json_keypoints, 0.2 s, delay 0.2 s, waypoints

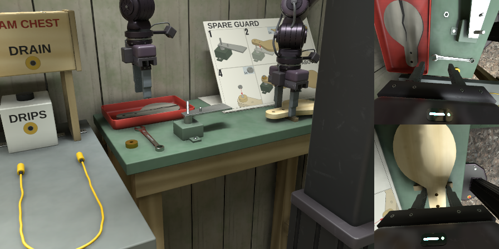R 359 -246 27, 0 0 -100, -100 -6 0, 47. L 449 148 110, 0 0 -100, -100 -3 0, 58. Base. Camera -378 377 330, 86 -37 -35, -40 -92 -2
{"right": {"points": [358.2, -246.1, 147.4, 392.4, -244.0, 27.5, 325.0, -248.3, 27.3]}, "left": {"points": [449.0, 148.6, 230.2, 410.5, 147.0, 110.1, 488.1, 149.7, 110.3]}, "base": [0.0, 0.0, 0.000]}

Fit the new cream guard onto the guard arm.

{"right": {"points": [359.7, -246.3, 147.6, 385.9, -244.9, 27.5, 332.3, -248.3, 27.8]}, "left": {"points": [359.7, 201.5, 234.1, 325.7, 200.4, 114.0, 394.4, 202.3, 114.2]}, "base": [-0.3, -0.4, 0.000]}
